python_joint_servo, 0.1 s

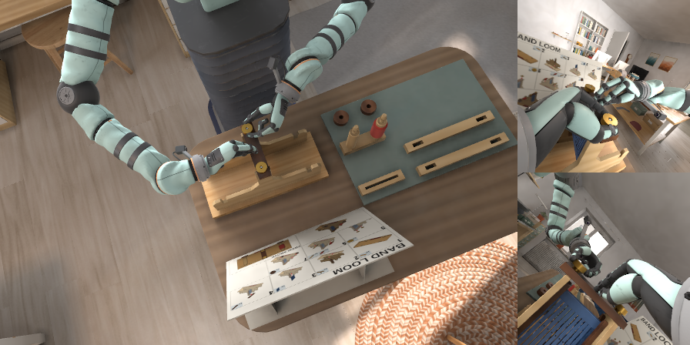R joints 45 49 -56 78 -41 66 60, 462 -102 226, 1 72 -69, 0 69 72, 0, tips 10 44 101, 18 44 106, 3 49 109. L joints 26 23 -45 107 44 -35 85, 409 -81 234, -11 -93 -34, -99 12 0, 11, tips 14 -22 104, 13 -55 105, 6 -37 53. Torso joints 364. Base. Camera 822 -116 1117, -32 2 -95, 36 93 -10
right.servo_j([0.789, 0.859, -0.977, 1.353, -0.713, 1.147, 1.052])
right.gripper.move(0.000)
right.move_thumb(0.010, 0.044, 0.101)
right.move_index(0.018, 0.044, 0.106)
right.move_middle(0.003, 0.049, 0.109)
left.servo_j([0.447, 0.405, -0.787, 1.870, 0.775, -0.610, 1.491])
left.gripper.move(0.011)
left.move_thumb(0.014, -0.022, 0.104)
left.move_index(0.013, -0.055, 0.105)
left.move_middle(0.006, -0.037, 0.053)
torso.move(0.364)
base.move(0.000, 0.000, 0.000)

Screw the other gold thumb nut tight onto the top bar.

right.servo_j([0.789, 0.846, -0.991, 1.331, -0.725, 1.147, 1.048])
right.move_thumb(0.013, 0.041, 0.102)
right.move_index(0.017, 0.037, 0.104)
right.move_middle(0.003, 0.037, 0.104)
left.servo_j([0.522, 0.461, -0.844, 1.836, 0.880, -0.540, 1.433])
left.gripper.move(0.000)
left.move_thumb(0.018, -0.059, 0.086)
left.move_index(0.020, -0.020, 0.084)
